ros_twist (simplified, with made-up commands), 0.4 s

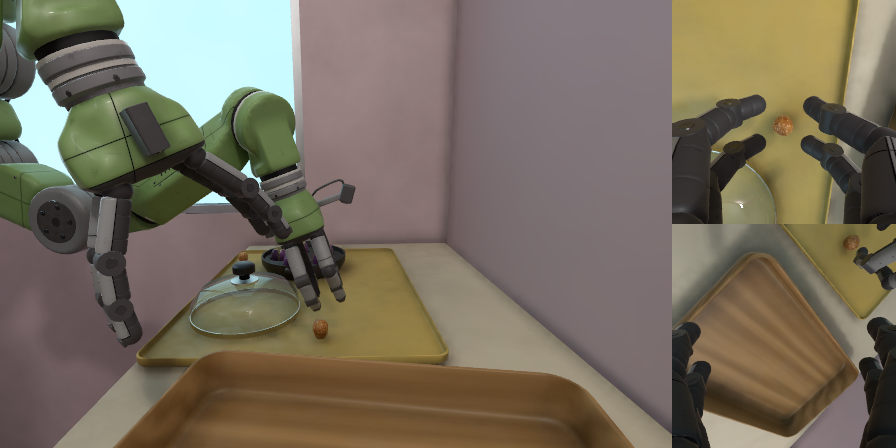R 425 -124 177, 35 13 -93, 80 47 37, 126, tips 18 -74 147, 18 74 147, -18 74 147, -18 -74 147. L 561 38 77, 32 -5 -95, -14 -99 0, 29, tips 18 22 147, 18 -22 147, -18 -23 147, -18 23 147. Base. Camera 476 -438 272, 21 96 -20, 98 -21 -2

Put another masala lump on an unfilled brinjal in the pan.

right_twist: {linear: {x: 0.000, y: 0.000, z: 0.000}, angular: {x: 0.00, y: 0.00, z: 0.00}}
right_gripper: {position: 0.126}
right_thumb: {thumb_x: 0.000, thumb_y: 0.000, thumb_z: 0.000}
right_index: {index_x: 0.000, index_y: 0.000, index_z: 0.000}
right_middle: {middle_x: 0.000, middle_y: 0.000, middle_z: 0.000}
right_ring: {ring_x: 0.000, ring_y: 0.000, ring_z: 0.000}
left_twist: {linear: {x: 0.013, y: -0.001, z: -0.056}, angular: {x: 0.00, y: 0.00, z: 0.00}}
left_gripper: {position: 0.028}
left_thumb: {thumb_x: 0.000, thumb_y: 0.000, thumb_z: 0.000}
left_index: {index_x: 0.000, index_y: 0.000, index_z: 0.000}
left_middle: {middle_x: 0.000, middle_y: 0.000, middle_z: 0.000}
left_ring: {ring_x: 0.000, ring_y: 0.000, ring_z: 0.000}
cmd_vel: {linear: {x: 0.000, y: 0.000}, angular: {z: 0.000}}
